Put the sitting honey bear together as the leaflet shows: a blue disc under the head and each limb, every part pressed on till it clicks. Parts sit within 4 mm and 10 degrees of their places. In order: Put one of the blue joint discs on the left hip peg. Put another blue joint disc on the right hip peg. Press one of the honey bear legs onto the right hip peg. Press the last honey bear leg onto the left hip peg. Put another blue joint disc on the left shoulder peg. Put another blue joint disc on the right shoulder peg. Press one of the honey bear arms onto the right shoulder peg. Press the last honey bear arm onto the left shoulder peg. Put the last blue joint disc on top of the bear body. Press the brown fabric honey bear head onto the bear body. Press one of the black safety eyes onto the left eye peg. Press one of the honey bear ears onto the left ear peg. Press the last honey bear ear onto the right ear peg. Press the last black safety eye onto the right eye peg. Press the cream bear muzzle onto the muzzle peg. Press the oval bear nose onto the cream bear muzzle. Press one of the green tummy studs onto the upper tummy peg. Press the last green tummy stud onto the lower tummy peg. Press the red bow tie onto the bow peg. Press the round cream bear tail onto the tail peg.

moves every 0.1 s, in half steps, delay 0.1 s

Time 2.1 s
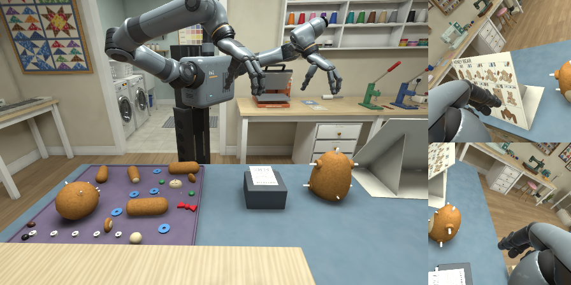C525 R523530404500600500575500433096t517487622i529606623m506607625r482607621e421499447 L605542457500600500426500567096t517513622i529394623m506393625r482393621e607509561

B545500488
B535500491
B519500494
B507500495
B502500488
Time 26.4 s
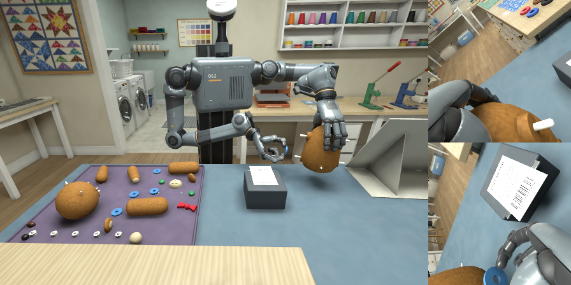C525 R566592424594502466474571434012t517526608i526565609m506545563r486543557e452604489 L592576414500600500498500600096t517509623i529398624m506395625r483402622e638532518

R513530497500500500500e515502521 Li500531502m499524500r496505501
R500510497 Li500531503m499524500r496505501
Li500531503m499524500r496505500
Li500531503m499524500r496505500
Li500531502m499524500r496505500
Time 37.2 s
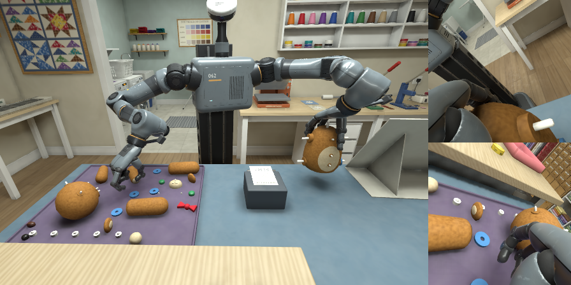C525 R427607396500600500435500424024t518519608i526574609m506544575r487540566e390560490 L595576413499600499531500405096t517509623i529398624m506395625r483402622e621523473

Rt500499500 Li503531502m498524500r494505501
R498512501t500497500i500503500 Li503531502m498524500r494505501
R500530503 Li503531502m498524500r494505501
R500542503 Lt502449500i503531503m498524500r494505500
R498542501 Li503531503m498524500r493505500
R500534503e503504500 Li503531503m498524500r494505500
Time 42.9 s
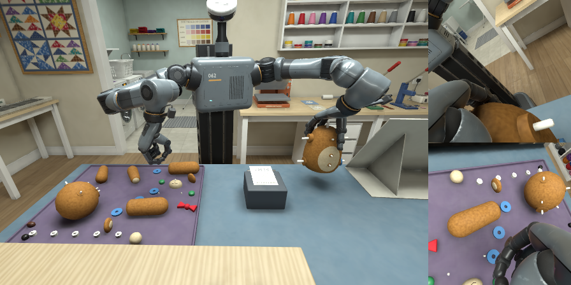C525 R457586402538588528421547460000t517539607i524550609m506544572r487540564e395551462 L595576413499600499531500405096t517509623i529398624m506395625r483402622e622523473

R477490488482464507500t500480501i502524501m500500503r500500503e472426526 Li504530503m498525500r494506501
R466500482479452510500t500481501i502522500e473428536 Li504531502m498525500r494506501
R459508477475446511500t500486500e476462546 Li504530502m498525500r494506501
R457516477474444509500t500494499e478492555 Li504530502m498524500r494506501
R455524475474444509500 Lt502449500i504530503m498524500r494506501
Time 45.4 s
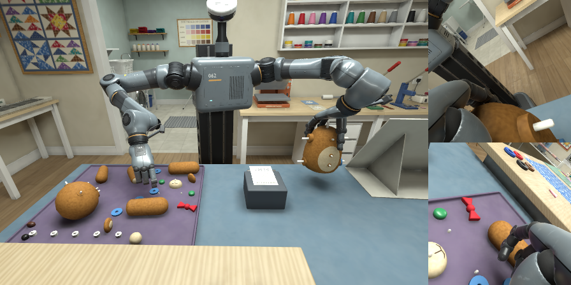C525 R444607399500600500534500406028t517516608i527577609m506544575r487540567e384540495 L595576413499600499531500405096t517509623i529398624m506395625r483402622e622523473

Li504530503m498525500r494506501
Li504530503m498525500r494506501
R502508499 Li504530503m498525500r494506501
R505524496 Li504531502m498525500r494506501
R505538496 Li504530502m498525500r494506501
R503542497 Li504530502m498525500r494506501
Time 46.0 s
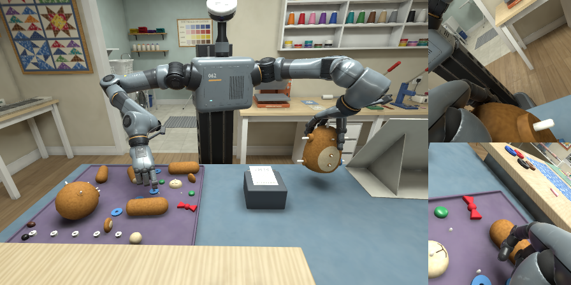C525 R444609399500600500533500406028t517516608i527577609m506544575r487540567e385542494 L595576413499600499531500405096t517509623i529398624m506395625r483402622e622523473

R502538499 Li504530502m498524500r494506501
R501526502 Li504530503m498524500r494505501
R500514503 Li504530503m498524500r493505501
R500506503 Li504530503m498524500r493505501
Li504531502m498525500r493505501
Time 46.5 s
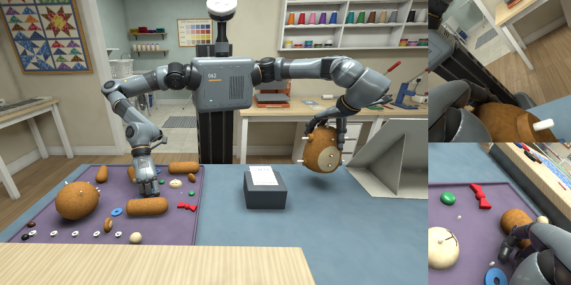C525 R445618399500600500533500406028t517516608i527577609m506544575r487540567e386547493 L595576413499600499531500405096t517509623i529398624m506395625r483402622e622523473

R498502501502498499500 Li504530502m498525500r493505501
Li504530502m498525500r493505500
R498502501500500500500t500499500i500501500 Li504530502m498524500r493505500
Lt503449500i504530503m498524500r493505500
Li504530503m498524500r494506501
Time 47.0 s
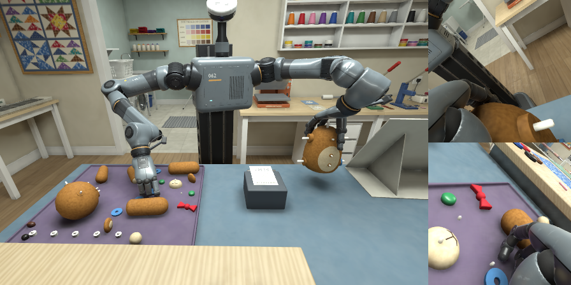C525 R445618399500600500534500406028t517516608i527577609m506544575r487540567e386547492 L595576413499600499531500405096t517509623i529398624m506396625r483402622e622523473

Rt500504500i500496500 Li504530503m497525500r494506501
Rt500505500 Li504531502m497525500r494506501
Ri500495500 Li504530502m497525500r494506501
Rt500503500i500495500 Li504530502m497524500r494506501
R500502500t500502500i500495500 Li504530502m497524500r494506501
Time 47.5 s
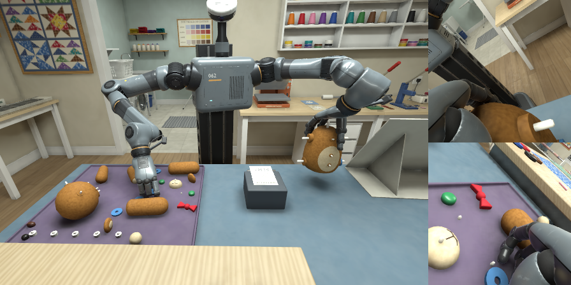C525 R445619399500600500534500406022t517520607i526573609m506544575r487540567e386547493 L595576413499600499531500405096t517509623i529398624m506396625r483402622e622523473

Rt500502500i500496500 Li504530503m497524500r494506501
Rt500503500i500496500 Li504530503m497524500r494506501
Rt500503500i500496500 Li504530503m497524500r494505501
Rt500503500i500496500 Li504530502m497525500r494505501
Rt500499500i500500501 Li504530502m497525500r494505501
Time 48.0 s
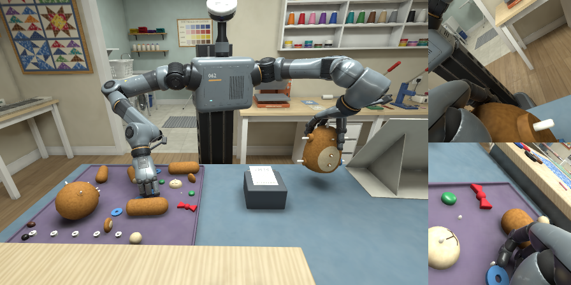C525 R445619399500600500534500406015t517523607i526566608m506544575r487540567e386547492 L595576413499600499531500405096t517509623i529398624m506395625r483402622e622523473

Rt500502500i500498499m500500499r500500499 Li504530502m497525500r493505501
Ri500498499m500500498r500500498 Li504530502m497524500r493505501
Rt501504499i500497499m500500497r500500497 Li504530503m497524500r493505500
Ri500496499m500500497 Li504530503m497524500r493505500
Rr500501498 Li504530503m497524500r493505500
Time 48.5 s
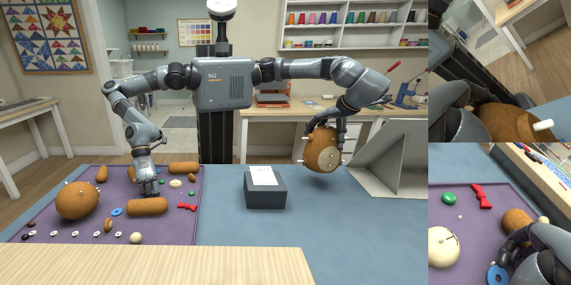C525 R445619399500600500534500406014t517525607i526566608m506544572r487540564e386547492 L595576413499600499531500405096t517509623i529398624m506395625r483402622e622523473

Rm500500498 Li504531502m497525500r494506501
Li504530502m497525500r494507501
Li504530502m497525500r494507501
Li504530502m497524500r494506501
Li504530502m497524500r494506501
Li504530503m497524500r494506501
Li504530503m497524500r494506501
Li504530503m497524500r494506501
Li504530502m497525500r494506501
Li504530502m497525500r494505501
R500490500 Li504530502m497525500r494505501
R501466502502502499500 Li504530502m497524500r494505501
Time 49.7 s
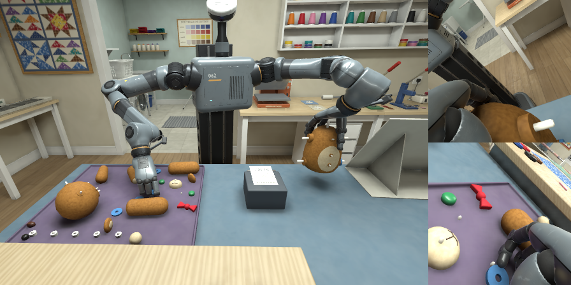C525 R445619399500600500534500406013t517525607i526566609m506544570r487541563e386547492 L595576413499600499531500405096t517509623i529398624m506396625r483402622e622523473

R508440501507508499500t500503499i500495498r500500499 Li504530503m497524500r494505501
R523416502520522496500 Li504530503m497524500r493505501
R539406503533534493500t500505499i499493498m500500498r500500498e502446446 Li504530503m497524500r493505500
R555418506541538489500e509438424 Li504531502m497525500r493505500
R563432509543542489500t501506498i499492497m500500498r500500498e517444418 Li504531502m497525500r493505501
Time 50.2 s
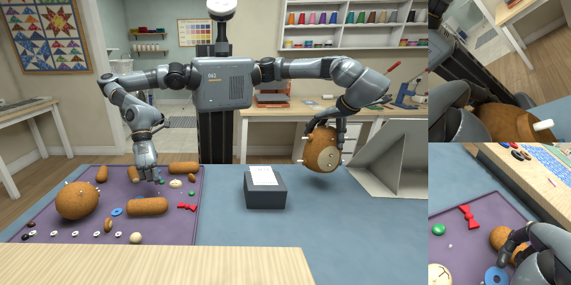C525 R450602400505599514519513403012t517526608i526565609m506544570r487541562e385537486 L595575414499600499531500405096t517509623i529398624m506395625r483402622e622522473

R560446509542542491500t501508497i499491496m500500498e522488424 Li504530502m497525500r494506501
R560456509538540492500e527536427 Li504530502m497524500r494506501
R568464513540540492500t502509496i499490495m500501498r500501498 Li504530502m497524500r494505501
R576464512543540489500 Li504530503m497524500r494505501
R580472514545542488500t502511496i499489495m500501498r500501498e543532427 Li504530503m497524500r494505501
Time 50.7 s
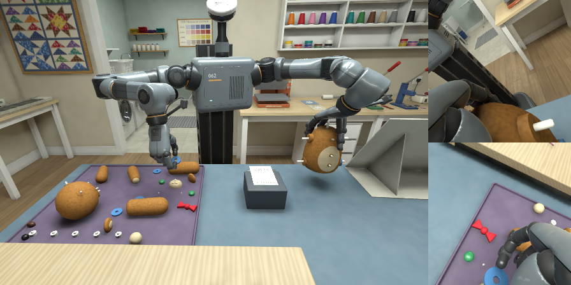C525 R468587403526586544485549414012t516526608i526565609m506544566r487541559e391538465 L595576413499600499531500405096t517509623i529398624m506396626r483402622e622523473

R583476514543544489500 Li504530503m497524500r493505500e499492498
R584478515543544489500i499488494 Li504531502m497525500r493505500
R586484518543544489500 Li504530502m497525500r494505501
R588490517543544489500 Li504530502m497525500r494506501
R591492517543546489500 Li504530502m497524500r494506501
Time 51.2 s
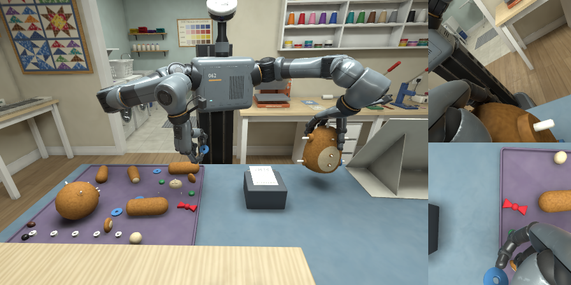C525 R492580407556559558463580453013t516526608i526565609m506545565r487542558e404547448 L595576413499600499531500405096t517509623i529398624m506396626r483402622e621522473

R592496519543546489500 Li504530503m497524500r494505501
R592500519543544489500 Li504530503m497524500r494505501
R596504521545544488500 Li504530503m497524500r494505501
R598508522543546489500m500500499r500501499 Li504531502m497525500r494505501
R601512520543546489500 Li504530502m497525500r493505501
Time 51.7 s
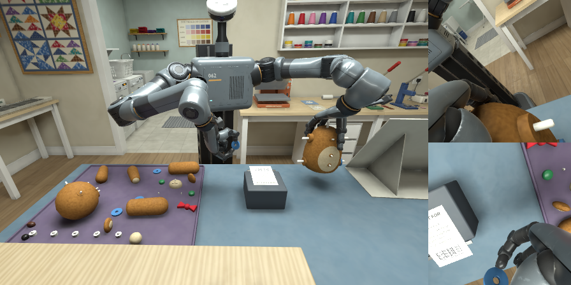C525 R520578412583529547463593507013t516526608i526565609m506545565r487542558e416557440 L595576413499600499531500405096t517509623i529398624m506395626r483402622e621522473

R601518520542544488500 Li504530502m497525500r493505500
R584520515533536490500 Li504530502m497524500r493505500
R566518512526530494500 Li504530503m497524500r493505500
R557518512522524495500e518516500 Li504530503m497524500r494506501
R561520514520522493500e503446466 Li504530503m497524500r494506501
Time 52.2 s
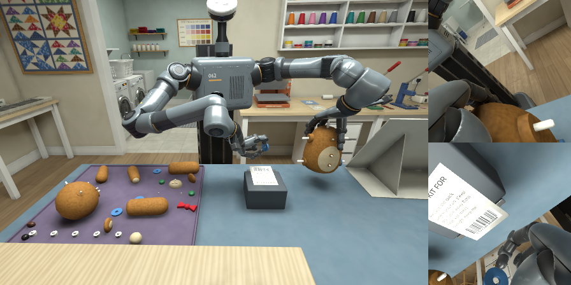C525 R545582415597509520481585550013t516526608i526565609m506545564r486543557e427568439 L595576413499600499531500405096t517509623i529398624m506396626r483402622e621522473

R576530512523526493500e507388437 Li504530502m497525500r494506501
R579542504526530494500e535390436 Li504530502m497524500r494506501
R565544500519524494500e543442461 Li504530502m497524500r494506501
R546536498509514498500t503512495e541486481 Li504530502m497524500r494506501
R524520501503506500500e525500492 Li504530503m497524500r494506501
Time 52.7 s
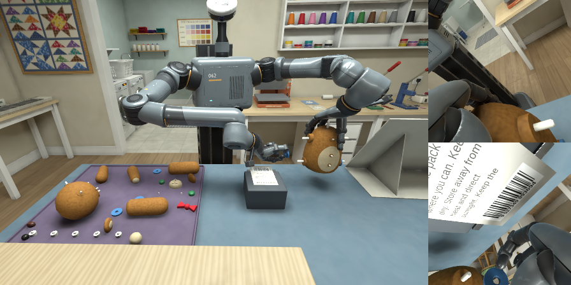C525 R565591417600501499500572570013t516526608i526564609m506545564r486543557e434550427 L595576413499600499531500405096t517509623i529398624m506396626r483402622e621522473

Re506498498 Li504530503m497524500r494506501
Li504530503m497524500r494505501
Li504530502m497524500r494505501
Li504530502m497524500r494505501
Li504530502m497524500r494505501
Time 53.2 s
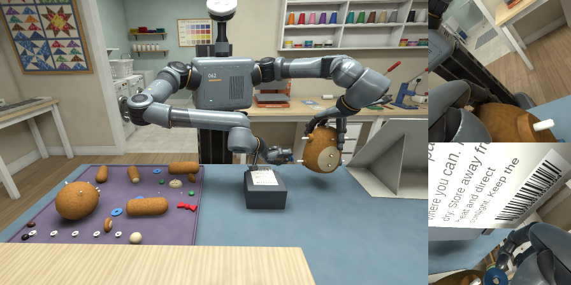C525 R568593417600502496501571571013t517526608i526565609m506545564r486543557e438550426 L595576413499600499531500405096t517509623i529398624m506396626r483402622e621522473

Li504530502m497524500r494505501
Li504530503m497524500r494505501
Li504530503m497524500r493505500
R500500500 Li504530503m497524500r493505500
R502500499500502500500e505492496 Lt502449500i504531502m497525500r494505500
Re502488496 Li504531502m497525500r494506501
R499500498 Li504530502m497524500r494506501
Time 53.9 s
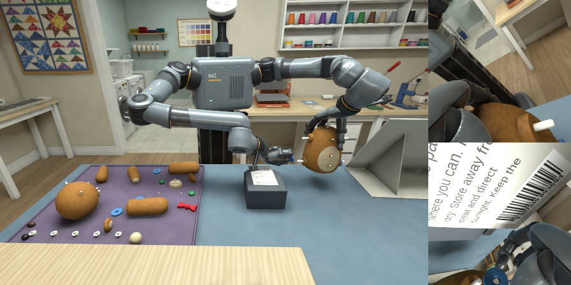C525 R569593416600501496502571570013t517526608i526565609m506545564r486543557e438549426 L595576413499600499531500405096t517509623i529398624m506395626r483402622e621522473

R499500498500502500500 Lt503449500i504530502m497524500r494506501
R500500500 Li504530502m497524500r494506501
Re506488495 Li504530502m497524500r494506501
R500500500500502503500 Li504530502m497524500r494506501
Li504530503m497524500r494506501
